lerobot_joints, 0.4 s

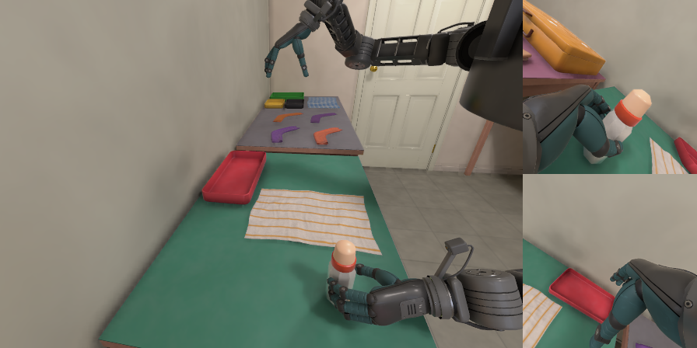R joints 83 32 -60 101 -125 99 -124, 586 -109 398, 0 0 -100, 100 0 0, 96, tips 15 -12 123, 21 106 124, 4 106 125, -13 107 122. L joints -37 12 20 117 71 -16 25, 423 365 70, 72 -60 -34, -65 -76 -1, 43, tips 16 -16 124, 21 -75 125, 4 -75 125, -13 -74 122. Torso joints 360. Camera 508 703 487, 18 -86 -48, -98 -19 -4
{"right_j1.pos": 83.1, "right_j2.pos": 32.4, "right_j3.pos": -59.9, "right_j4.pos": 100.7, "right_j5.pos": -125.0, "right_j6.pos": 98.5, "right_j7.pos": -124.2, "right_grip.pos": 100, "right_thumb_x.pos": 14.9, "right_thumb_y.pos": -12.0, "right_thumb_z.pos": 123.1, "right_index_x.pos": 21.1, "right_index_y.pos": 105.6, "right_index_z.pos": 124.2, "right_middle_x.pos": 3.9, "right_middle_y.pos": 106.3, "right_middle_z.pos": 125.3, "right_ring_x.pos": -12.6, "right_ring_y.pos": 106.7, "right_ring_z.pos": 121.6, "left_j1.pos": -37.1, "left_j2.pos": 12.5, "left_j3.pos": 19.5, "left_j4.pos": 117.3, "left_j5.pos": 71.3, "left_j6.pos": -15.7, "left_j7.pos": 24.9, "left_grip.pos": 45, "left_thumb_x.pos": 15.9, "left_thumb_y.pos": -16.2, "left_thumb_z.pos": 124.2, "left_index_x.pos": 21.0, "left_index_y.pos": -74.6, "left_index_z.pos": 125.0, "left_middle_x.pos": 3.9, "left_middle_y.pos": -74.5, "left_middle_z.pos": 124.9, "left_ring_x.pos": -12.7, "left_ring_y.pos": -73.5, "left_ring_z.pos": 121.5, "t1.pos": 359.9}

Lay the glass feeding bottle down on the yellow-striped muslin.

{"right_j1.pos": 82.7, "right_j2.pos": 32.2, "right_j3.pos": -60.2, "right_j4.pos": 100.6, "right_j5.pos": -125.5, "right_j6.pos": 98.1, "right_j7.pos": -124.1, "right_grip.pos": 91, "right_thumb_x.pos": 14.9, "right_thumb_y.pos": -1.0, "right_thumb_z.pos": 124.1, "right_index_x.pos": 21.1, "right_index_y.pos": 94.6, "right_index_z.pos": 125.2, "right_middle_x.pos": 3.9, "right_middle_y.pos": 94.3, "right_middle_z.pos": 125.3, "right_ring_x.pos": -12.6, "right_ring_y.pos": 94.7, "right_ring_z.pos": 121.6, "left_j1.pos": -36.9, "left_j2.pos": 11.3, "left_j3.pos": 20.5, "left_j4.pos": 119.8, "left_j5.pos": 65.3, "left_j6.pos": -18.7, "left_j7.pos": 29.0, "left_grip.pos": 30, "left_thumb_x.pos": 16.8, "left_thumb_y.pos": -45.2, "left_thumb_z.pos": 117.0, "left_index_x.pos": 20.1, "left_index_y.pos": -59.9, "left_index_z.pos": 121.9, "left_middle_x.pos": 4.1, "left_middle_y.pos": -63.9, "left_middle_z.pos": 122.0, "left_ring_x.pos": -12.4, "left_ring_y.pos": -69.6, "left_ring_z.pos": 120.8, "t1.pos": 360.2}
